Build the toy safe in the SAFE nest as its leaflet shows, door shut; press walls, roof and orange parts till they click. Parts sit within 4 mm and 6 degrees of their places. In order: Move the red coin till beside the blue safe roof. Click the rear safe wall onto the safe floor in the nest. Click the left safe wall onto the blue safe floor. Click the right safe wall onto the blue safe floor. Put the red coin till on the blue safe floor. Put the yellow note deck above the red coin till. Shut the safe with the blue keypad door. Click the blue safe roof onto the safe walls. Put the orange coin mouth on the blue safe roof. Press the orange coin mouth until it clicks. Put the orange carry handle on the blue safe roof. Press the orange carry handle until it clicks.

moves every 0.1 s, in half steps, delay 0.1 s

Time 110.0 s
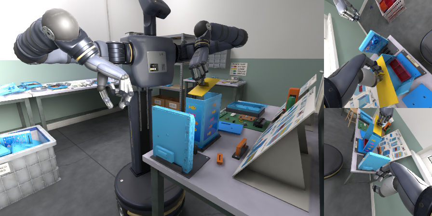C517 R468530362500600500595500531016t515532624i523562625m506563625r490540566l479539559e386493401 L544524427537593503563472572000t515462624i524448625m506446625r490458556l478458551e605475490

L500500500t503484495i497509497m499508496r500499500l501501502
hold
hold
Ll501501501
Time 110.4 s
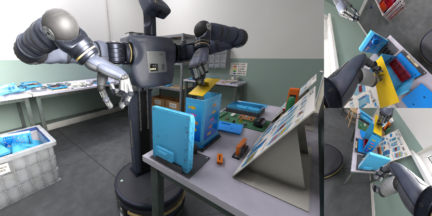C517 R468530362500600500595500531016t515532624i523562625m506563625r490540566l479539559e386493401 L544524426537593503563472572000t515462624i524447626m506446625r490457556l479459553e605475490

hold
Ll501501501
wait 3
L498518499496498500500
L499540497493498501500
L501558498496498500500
